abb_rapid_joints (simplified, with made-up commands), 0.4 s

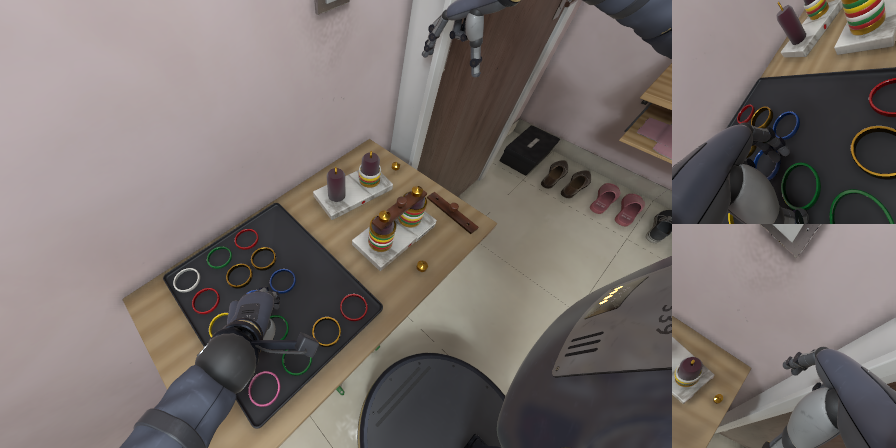R joints 61 69 -43 110 -114 82 -147, 540 -360 324, 0 0 -100, 100 0 0, 96, tips 15 -12 123, 24 105 124, 6 106 125, -10 40 66, -22 39 60. L joints 65 65 -104 116 33 -32 45, 444 216 42, 1 0 -100, -82 58 -1, 64, tips 15 -7 124, 24 -86 125, 6 -86 125, -10 -40 66, -21 -39 59. Torso joints 751. Base. Camera 209 222 645, 45 -35 -82, -65 -76 -3
T_ROB_R: MoveAbsJ [61.4,69.0,-42.8,109.9,-113.8,81.5,-146.5], v10, fine, tool0;
T_ROB_R: g_MoveTo 96.0;
T_ROB_R: Set_thumb [15.0,-12.3,123.0];
T_ROB_R: Set_index [23.7,105.4,124.3];
T_ROB_R: Set_middle [6.1,106.3,125.3];
T_ROB_R: Set_ring [-10.2,40.4,65.9];
T_ROB_R: Set_little [-21.6,39.0,59.7];
T_ROB_L: MoveAbsJ [65.3,64.9,-103.9,116.5,33.0,-31.9,45.0], v10, fine, tool0;
T_ROB_L: g_MoveTo 64.3;
T_ROB_L: Set_thumb [14.7,-6.9,124.2];
T_ROB_L: Set_index [24.2,-85.9,125.1];
T_ROB_L: Set_middle [6.3,-86.5,125.4];
T_ROB_L: Set_ring [-9.8,-40.3,66.3];
T_ROB_L: Set_little [-21.1,-39.4,59.5];
Set_torso [751.4];
Set_base [0.0,0.0,0.0];

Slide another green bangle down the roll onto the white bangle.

T_ROB_R: Set_thumb [14.9,-12.0,123.1];
T_ROB_R: Set_index [23.8,105.4,124.3];
T_ROB_R: Set_middle [5.4,106.3,125.3];
T_ROB_R: Set_ring [-10.2,40.4,66.2];
T_ROB_R: Set_little [-21.1,39.2,59.5];
T_ROB_L: MoveAbsJ [61.5,63.1,-103.0,113.4,29.0,-30.1,47.1], v60, fine, tool0;
T_ROB_L: g_MoveTo 64.8;
T_ROB_L: Set_thumb [14.8,-6.9,124.2];
T_ROB_L: Set_index [24.2,-86.1,125.1];
T_ROB_L: Set_middle [6.2,-86.6,125.4];
T_ROB_L: Set_ring [-9.8,-40.4,66.4];
T_ROB_L: Set_little [-20.9,-38.9,58.8];
